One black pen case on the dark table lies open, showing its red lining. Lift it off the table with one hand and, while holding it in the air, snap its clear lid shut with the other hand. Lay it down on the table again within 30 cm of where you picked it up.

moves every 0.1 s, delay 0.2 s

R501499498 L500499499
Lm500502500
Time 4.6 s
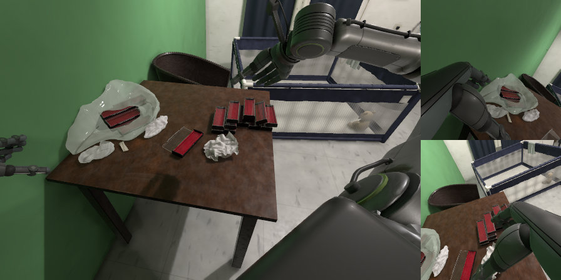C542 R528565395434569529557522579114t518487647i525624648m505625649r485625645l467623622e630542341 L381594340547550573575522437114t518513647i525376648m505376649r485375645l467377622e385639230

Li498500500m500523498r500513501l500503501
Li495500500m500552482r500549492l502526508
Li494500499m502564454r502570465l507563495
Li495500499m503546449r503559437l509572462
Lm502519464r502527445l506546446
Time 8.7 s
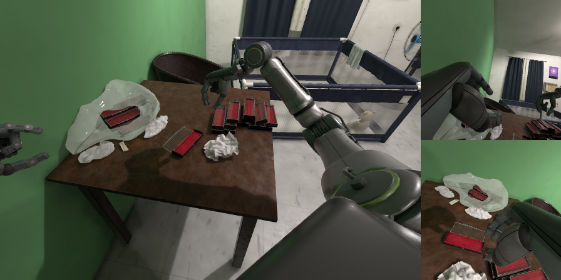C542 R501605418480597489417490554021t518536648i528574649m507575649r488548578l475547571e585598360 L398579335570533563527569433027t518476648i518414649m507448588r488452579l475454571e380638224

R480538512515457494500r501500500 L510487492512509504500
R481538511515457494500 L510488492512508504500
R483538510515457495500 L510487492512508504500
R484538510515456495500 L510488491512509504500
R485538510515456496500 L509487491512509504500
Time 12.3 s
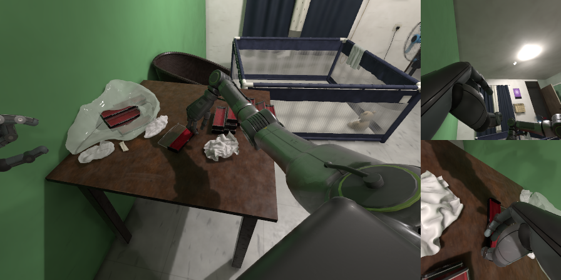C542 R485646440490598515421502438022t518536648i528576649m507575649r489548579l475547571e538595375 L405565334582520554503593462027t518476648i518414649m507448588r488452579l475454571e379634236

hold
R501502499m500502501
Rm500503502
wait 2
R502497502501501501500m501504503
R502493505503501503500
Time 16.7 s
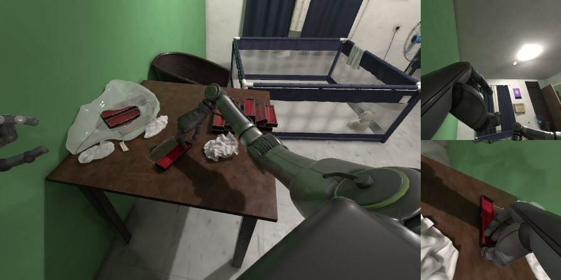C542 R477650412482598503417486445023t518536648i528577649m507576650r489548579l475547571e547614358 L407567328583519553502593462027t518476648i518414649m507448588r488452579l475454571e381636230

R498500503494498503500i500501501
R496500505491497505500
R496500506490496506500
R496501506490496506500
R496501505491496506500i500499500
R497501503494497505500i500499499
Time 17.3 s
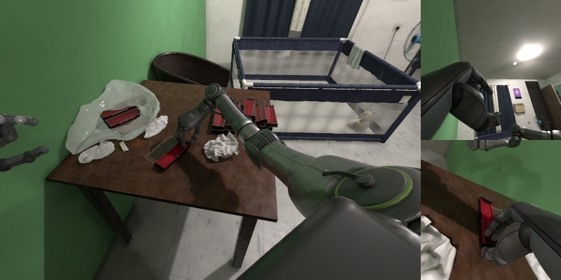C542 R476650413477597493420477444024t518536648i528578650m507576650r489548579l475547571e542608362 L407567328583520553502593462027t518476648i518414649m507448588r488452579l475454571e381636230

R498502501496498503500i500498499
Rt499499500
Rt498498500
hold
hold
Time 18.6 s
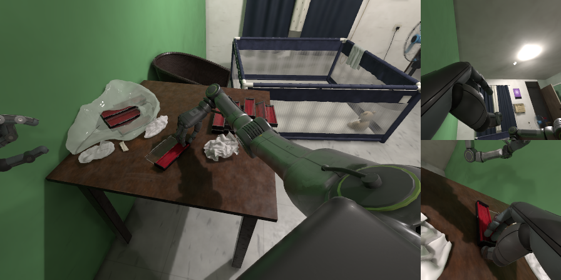C542 R474650415472595486423469444022t518536648i528576649m507576650r489548579l475547571e537602365 L407567328583519553502593462027t518476648i518414649m507448588r488452579l475454571e381636230

R497502500t498497500
R499503499t499498500
hold
hold
Rt499498501
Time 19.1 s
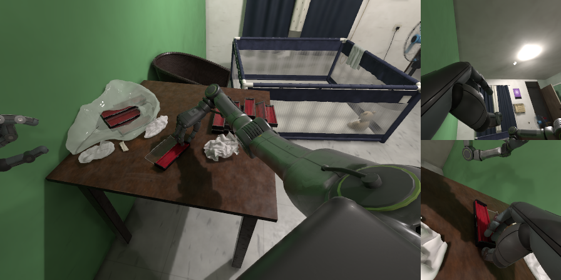C542 R473650415472595487423469445023t517535647i528576649m507576650r489548579l475547571e537602364 L407567328583519553502593462027t518476648i518414649m507448588r488452579l475454571e381636230

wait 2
Rt500501501i500496500m500496500
Rt501504500i500494499m500494499
Rt501505500i500494500m500494500
Rt501505500i500495500m500494500
Rt500504500i500495500m500495500
Rt500499500i500494500m500494500
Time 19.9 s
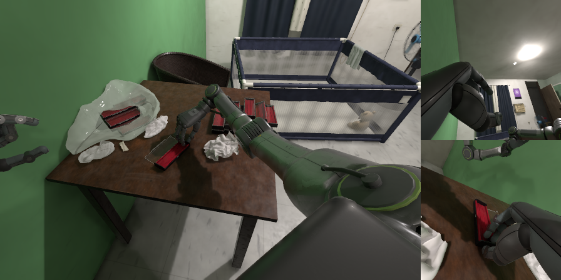C542 R473650415471595487423469445012t518540648i528570649m507570649r489548579l475547571e537602365 L407567328583519553502593462027t518476648i518414649m507448588r488452579l475454571e381636230

Ri500494500m500494500
Rt500500499i500493499m500500499
Rt501510498i499496498m500497498
Rt502522493i498492496m500492495r499500497l500500497
Rt504532488i496487494m499486493l501500497
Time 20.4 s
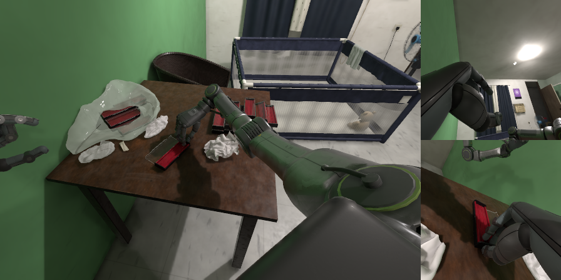C542 R470648422471595486423468444008t518540648i529565650m507565649r489548579l475547571e534600372 L405565334582519554503593462027t518476648i518414649m507448588r488452579l475454571e379634237

Rt504532487i496484493m499485492r500500496l501501497
Ri497488495m498484491r500500497l501501497
Rm498483491r500500497l501501497
Rr500500497l500501497
Rr500501497l500501497
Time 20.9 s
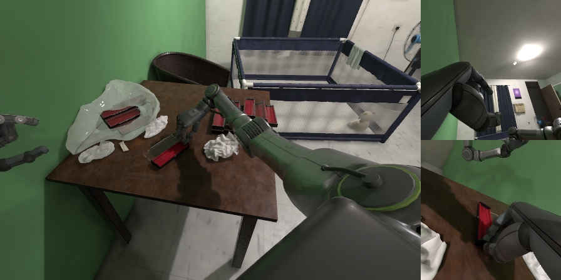C542 R473650415471595486423468445000t517546647i527560647m506564649r488548573l475548566e537602365 L407567328583519553502593462027t518476648i518414649m507448588r488452579l475454571e381636230

hold
Ri498492497r500501497l500501497
hold
R500500498m499483491r500501497l500501498
R501496499499501500500
R501488497498501501500
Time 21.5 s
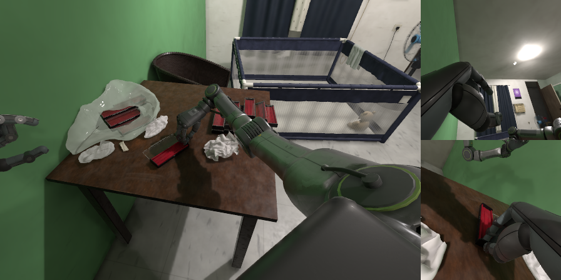C542 R473650415471595486423469445000t517546647i527561648m507564649r488549568l474549561e537602365 L407567328583519553502593462027t518476648i518414649m507448588r488452579l475454571e381636230

R501478495497501503500i499490496r499502499
R501466491496500504500i498488495m500487493
R500458487495500505500
R499455483494500506500
R499458481494500506500t500527488
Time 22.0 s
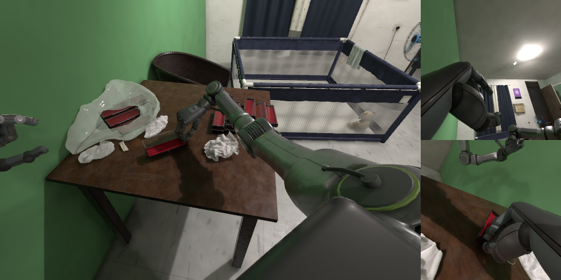C542 R470640420468593483424464446000t520546647i527563649m509561648r488551567l474550561e537601372 L405565334582519554503593462027t518476648i518414649m507448588r488452579l475454571e379633236

R499467482495500505500
R499479487
hold
hold
hold
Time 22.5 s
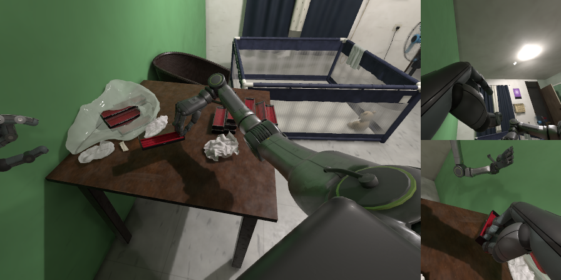C542 R469629415463590478426457448000t520546647i527563649m509561648r488551567l474550561e542603371 L405565334582519554503593462027t518476648i518414649m507448588r488452579l475454571e379633236

hold
R497489493498499500500
R494479486497498499500
R490465476495497498500
R487455468494496497500t499527488i498488495
R485448463493496497500
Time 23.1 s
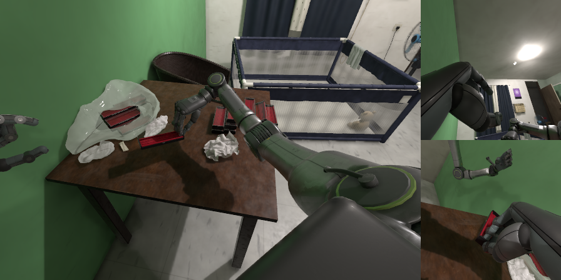C542 R468625413464590475427456448000t520546647i527563649m509561648r488551567l474550561e542603371 L405565334582520554503593462027t518476648i518414649m507448588r488452579l475454571e379633236

R484445460493495497500
R484444459493495497500
R485444458493495496500
R485444457493496496500
R486444457493496496500
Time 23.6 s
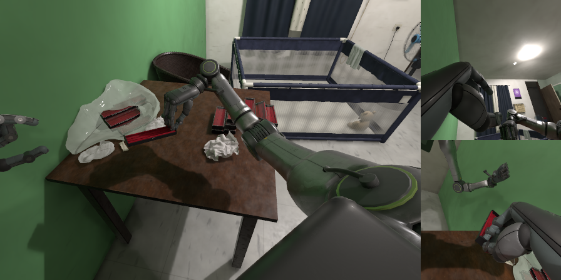C542 R462606399469589466428455448000t520546647i528563649m509561648r488551567l474550561e538601371 L405565334582519554503593462027t518476648i518414649m507448588r488452579l475454571e379634236

R487445456493496496500t498527488i498489495
R487444456493496497500
R487445455493496497500
R488447457493497497500
R491455463494497497500
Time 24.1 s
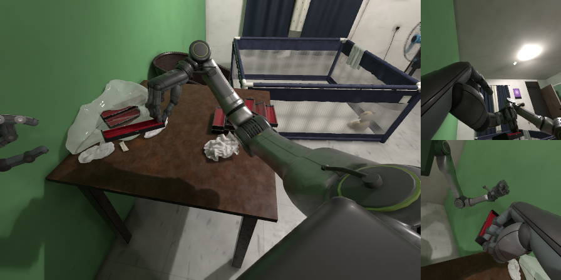C542 R457585382476587457428455448000t520546647i529563649m509561648r488551567l474550561e532598372 L405565334582519554503593462027t518476648i518414649m507448588r488452579l475454571e379634236

R493466471i497490496
R496476480497498498500
R497484486
hold
hold
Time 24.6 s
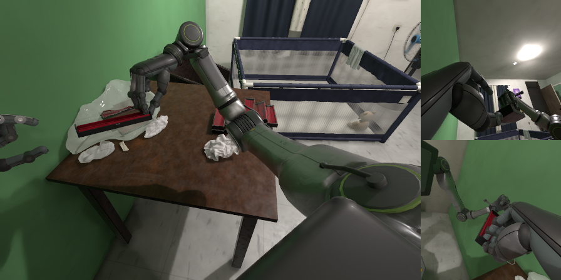C542 R454571370481585451428454448000t520546647i528563649m509561648r488551567l474550561e526594373 L405565334582519554503593462027t518476648i518414649m507448588r488452579l475454571e379634236

hold
hold
hold
Rt497527488 L506500502499500501500
L512500506499500502500
L521501512498500504500
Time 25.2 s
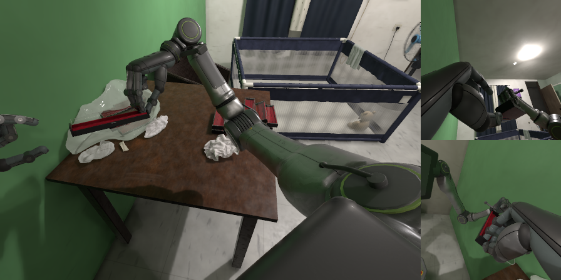C542 R454569369481585451428454448000t520546647i528563649m509561648r488551567l474550561e526594373 L405565334582520554503592462027t518476648i518414649m507448588r488452579l475454571e379634236

L528502516497500505500
L532502519496499505500
L533503520496499505500
L529504517
L524505513
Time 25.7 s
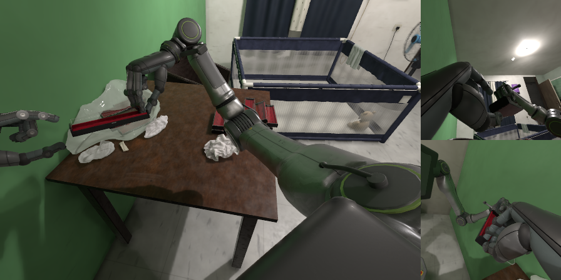C542 R454569369481585451428454448000t520546647i528563649m509561648r488551567l474550561e526594373 L415567340581526553498591459027t518476648i518414649m507448588r488452579l475454571e387635245

L515504508
hold
hold
L501499499
hold
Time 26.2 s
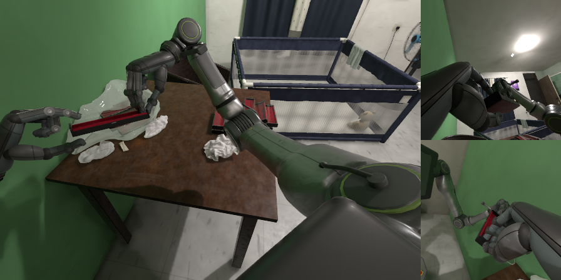C542 R454569369481585451428454448000t520546647i528563649m509561648r488551567l474550561e525594373 L420568344580528553497590457027t518476648i518414649m507448588r488452579l475454571e393636249

hold
Rt496527488i498491497 Lt500496500i500504500
Lt500495500i500506500
Lt500495500
Lt500496500i500506500
Lt500496500i500506500
Lt500496500i500506500
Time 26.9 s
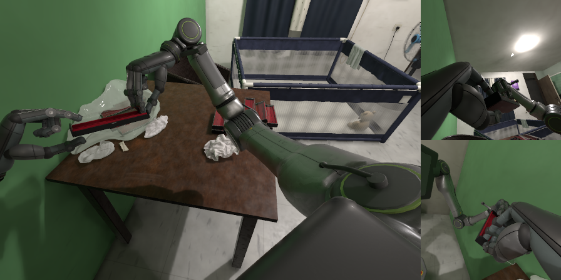C542 R454569369481585451428454448000t519546647i529563649m509561648r488551567l474550561e526594373 L421568344580528553496590457018t518470648i518420650m507448588r488452579l475454571e394636249

Lt500496500i500506500
Lt499496500i500506500
Lt499496500i500506500
Lt500495500i501507500
Lt500495500i501507500
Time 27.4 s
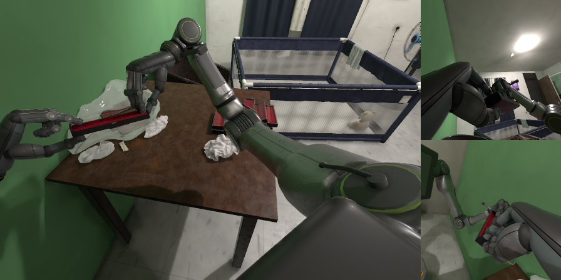C542 R454569369481585451428454448000t519546647i529563649m509561648r488551567l474550561e526594373 L421568344580528553496590457008t518464648i519429650m507448588r488452579l475454571e394636249

Lt500495500i501507500
Lt501495499i501507498r500500499
Lt502482494i503518492m500500497r500499497l500500498
Lt503470488i505528486m500500496r500500496l500500497
Lt504467486i506528485l501500497
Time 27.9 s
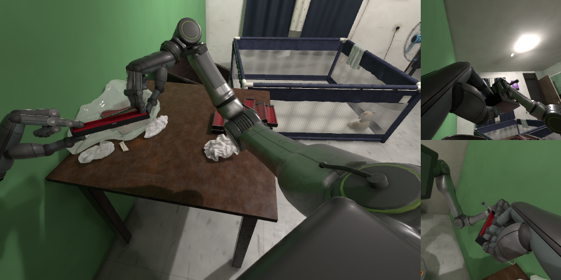C542 R454569369481585451428454448000t519546647i529564649m509561648r488551567l474550561e526594373 L421568344580528553496590457002t518462648i520436649m507448588r488452578l475454570e394636249

Lt504467486i505527487m500500496r500500497l501499497
Rt495526488i498490496 Li505526487m500500496r500500497l501499497
Lt503469487r500500497l500499497
Lm500500496r500499497l500500497
Lt504469487r500499497
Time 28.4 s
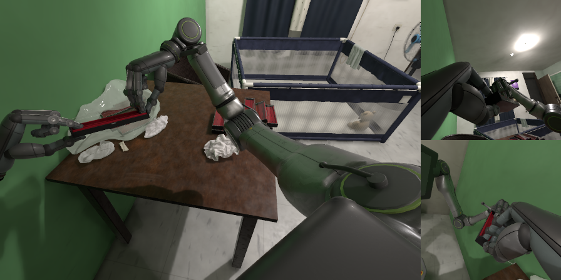C542 R454569369481585451428454448000t519547647i529564649m509561648r488551567l474550561e525593373 L421568344580529553496590457000t518460648i520438648m507448581r488452573l475452565e393636250

Lm500500496r500499497l500499497
hold
Rt497514495i498495498m498493497 Lm500499497r500499497l500499498
Rt501500500i500499500m500499500
Rt500499500i500501500m500501500 Lm500499498r499499498l500499499
hold
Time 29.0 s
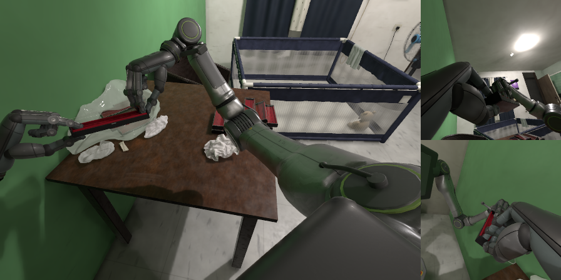C542 R454569369481585451428454448000t519546647i529564649m509562648r488551567l474550561e526594373 L421568344580529553496590457000t518460648i520438648m507447576r489451568l474451561e393636250

Rt499499499i500501499m500500499 Lr499498499
Rt499499500m500501500
Rt499495500i500505500m500505500r500500501
Rt499491501i499510500m500512500r500498505l500500503
Rt499489501i499512500m500517500r500499504l501498506
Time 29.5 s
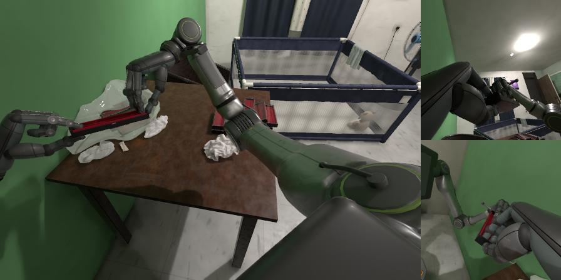C542 R454569369481585451428454448004t519544647i530567649m510564648r488551567l474550561e526594373 L421568344580529553496590457000t518460648i520438648m507446575r488449566l474450561e393636250

Rt499493501i499507500m499516501r500498508l501496505
Rm498511500l501498505 Lt505468487i505525488
Rm498502501r500499505l500500503
R500495500497503499500t500501500m499495501l500500503
R499488504492507497500r500500502
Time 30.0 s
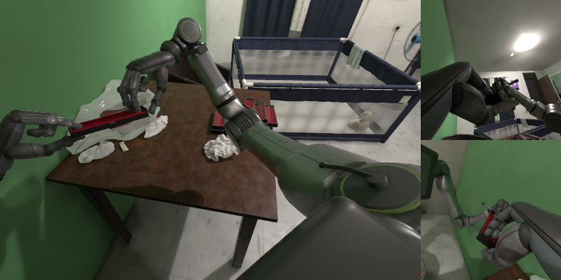C542 R454569369481585451428454448030t518533648i528578649m508584648r488548576l475547568e526594373 L421568344580529553496590457000t518460648i520438648m507446575r488449566l474450561e393636249

R500485507485513494500m500495500
R503486510478519491500l501500501 L501499499500500500500t505467486
R508491511472524488500
R513497513469527487500
R517502513468528487500
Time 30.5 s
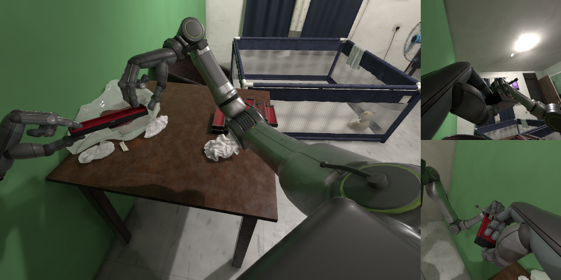C542 R454565371479578441419452466026t518534648i528578649m507578649r488548578l475546570e531594374 L421568344580528553496590457000t518460648i520438648m507446575r488449566l474450561e394636249

R519506512468529487500
R520510510467529487500
R519514507467529487500
R518517504467529487500
R515519501468529487500
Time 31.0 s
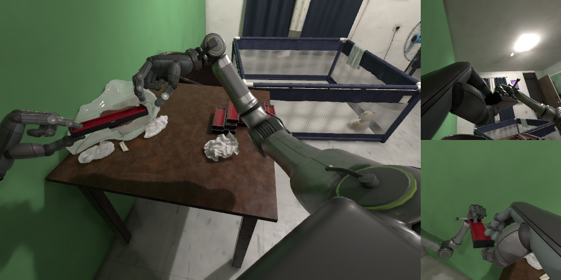C542 R459566375465553423408464517026t518534648i528578649m507577649r488548578l475547571e552603371 L421568344580529553496590457000t518460648i520438648m507446575r488449566l474450561e393636249

R513520497468528487500
R510521494468528487500
R507520491467528487500
R504518490468528487500
R501515489471526489500
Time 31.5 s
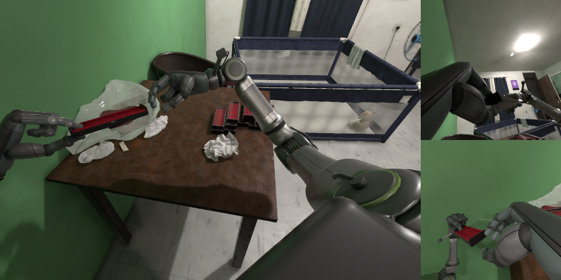C542 R466574369442528423420496559026t518534648i528578649m507577649r488548578l475547571e574615353 L423571337580529552496590457000t518460648i520438648m507446575r488449566l474450561e395638243

R499512489476521491500 Li505524489
R498509490483515494500
R499505493490509496500
hold
hold
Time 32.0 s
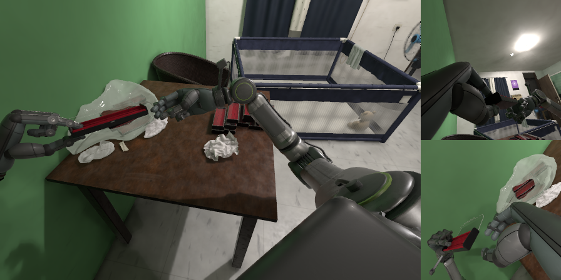C542 R465579366424512436441528576026t518534648i528578649m507577649r488548578l475547571e581621347 L423571337580529552496590457000t518460648i520438648m507446575r488449566l474450561e395638243

hold
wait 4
R499499498
hold
hold
R499499498
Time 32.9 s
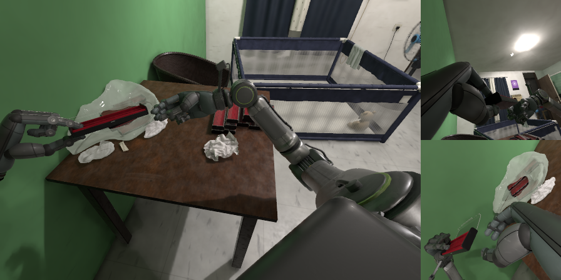C542 R465580365422511438443530577026t518534648i528578649m507577649r488548578l475547571e581621347 L423571337580529552496590457000t518460648i520438648m507446575r488449566l474450561e395638243

hold
Lt506466485
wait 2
Rt500496501i500506502m500497498
Rt499483502i497520503m499483485
Rt500467501i495534501m499478465
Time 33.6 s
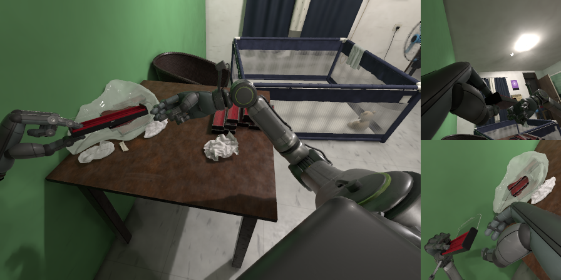C542 R465580365422511438443530577026t518534648i528578649m507577649r488548578l475547571e581621347 L423571337580529552496590457000t518460648i520438648m507446575r488449566l474450561e395638243

Rt500461499i492534498m500480451
Rt501472498i493525496m501492458
Rt501484497i495513496m501497480
Rt500493498m500499493
Rm500500496
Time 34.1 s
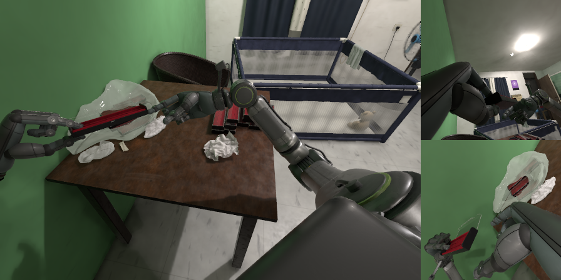C542 R465580365422511438443530577077t518492648i520621649m507552594r488548578l475547571e581621347 L423571337580529552496590457000t518460648i520438648m507446575r488449566l474450561e395638243

Li504523489
hold
hold
hold
hold
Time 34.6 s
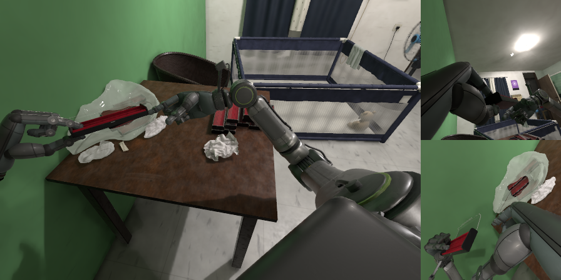C542 R465580365422511438443530577081t518487647i519619649m507552588r488548578l475547571e581621347 L423571337580529552496590457000t518459648i521438648m507446575r488449566l474450561e395638243

hold
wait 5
Lt507467485i503523489
hold
hold
hold
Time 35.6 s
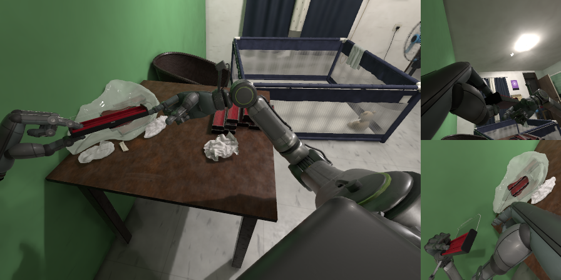C542 R465580365422511438443530577081t518487647i519619649m507552588r488548578l475547571e581621347 L423571337580529552496590457000t519460648i520438648m507446574r488449566l474450561e395638243

hold
hold
hold
hold
Li504522490
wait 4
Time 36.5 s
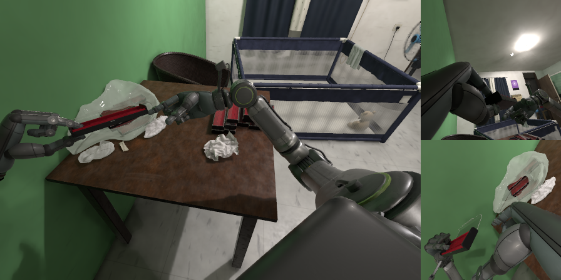C542 R465580365422511438443530577081t518487647i519619649m507552588r488548578l475547571e581621347 L423571337580529552496590457000t520460648i521438648m507446574r488449566l474450561e395638243

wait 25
Lt505466485
hold
R499498498t500507501i499500500
R496495497501499499500t500510501i499496500
R492492496503499498500t500512501i500493500
R487488493505498497500t500511500i500491499
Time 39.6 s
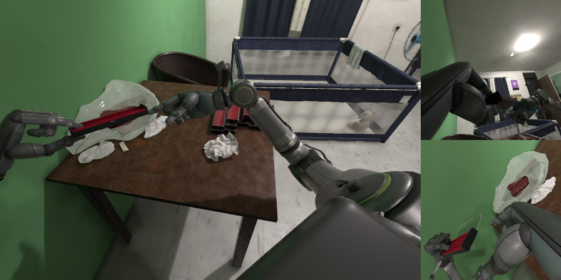C542 R465580365422511438443530577077t518491647i518618650m507552588r488548578l475547571e580621347 L423571337580529552496590457000t519460648i521438648m507446574r488449566l474450561e395638243

R482486490507498497500t500511500i500491499
R478487486t500511500i500490500
R477491483504499497500t500506500i500495500
R479493484505498495500t500505500i500494500
R482493486508497491500t500507500i500492500m500500499
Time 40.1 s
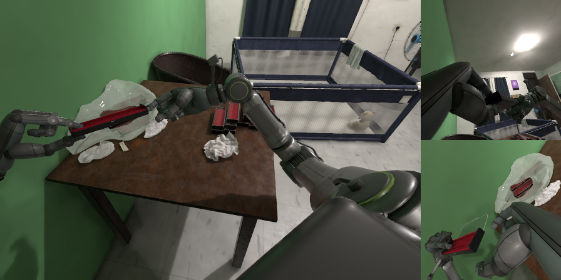C542 R459576363424518437442528577051t518509648i518604649m507552588r488548578l475547571e570621350 L423571337580529552496590457000t519460648i521438648m507446574r488449566l474450561e395638243

R485491490510496488500t500501500i500499500m501500500
R487490492511495486500i500501500m500500501
R489488494512495485500t500498500m500500501
R491487496512495485500
R494488498510495486500
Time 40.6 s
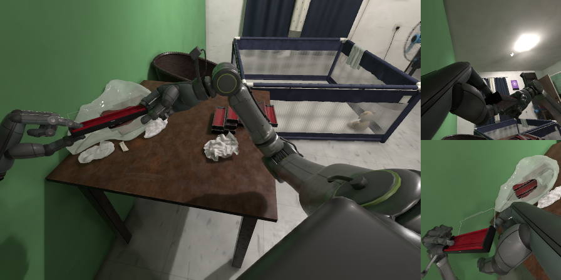C542 R453575359430533436443527577046t518512648i518600649m508552589r488548578l475547571e555617356 L423571337580529552496590457000t519459648i521438648m507446574r488449566l474450561e395638243

R496490499508496489500
R498493499506497492500
hold
hold
hold
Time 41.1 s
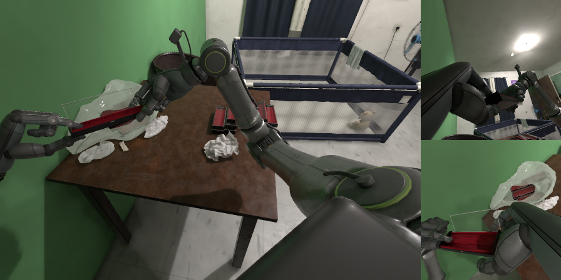C542 R449570365441550437442527577046t518512648i518600649m507552589r488548578l475547571e543607368 L421568344580529553496590457000t519459648i521438648m507446574r488449566l474450561e393636250

R500498498500500500500
Lt506465484i503521490
hold
R501499499
Rt500502500i500498500
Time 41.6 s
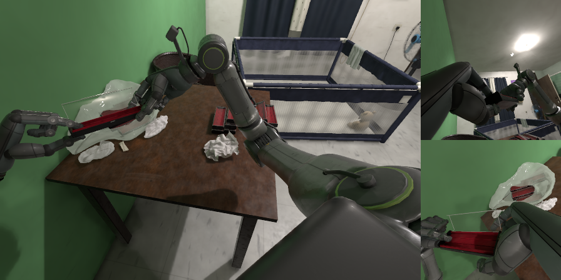C542 R451572358441551438443528577046t518512648i518600649m507552589r488548578l475547571e544609361 L423571337580529552496590457000t519459648i520438648m507446574r488449566l474450561e395638243

Rt500506500i500495500
Ri500495500
Rt500505500i500495500
Rt500504500i500495500
Rt499500500i500499500
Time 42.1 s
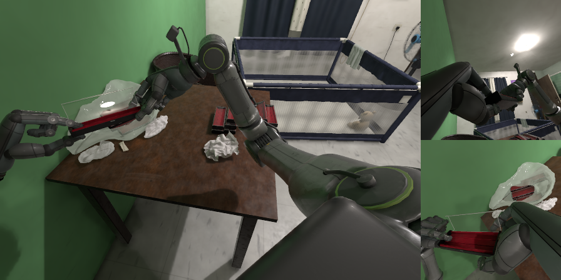C542 R452572358441551438443528577040t518517648i518596649m507552589r488548578l475547571e545609361 L423571337580529552496590457000t519459647i520438648m507446574r488449566l474450561e395638243

Rt500511499i501489499m500500498r500500499l500500499
Rt501524496i502477496m500500496r500500496l500500497
Rt503532493i504469493l501500497
Ri503473494m500500496r500500496l501501497
Rt503532492i504469492m500500496r500500497l501501497
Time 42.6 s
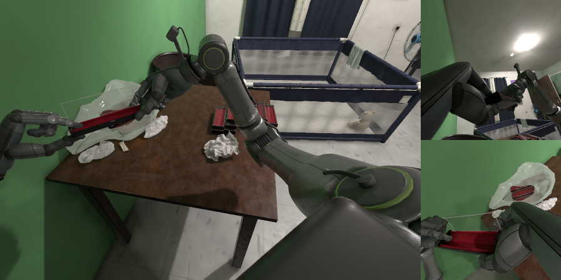C542 R452572358441551438443528577031t518522648i518590649m507552586r488548576l475547569e545609361 L423571337580528552496590457000t518459647i520438648m507446574r488449566l474450561e395638243

Rm500500496r500500497l501501497
Rm500500496r500501497l500501497
Rm500500496r500501497l500500497
hold
Rm500500497r500501497l500501498 Lt505474491i503516494
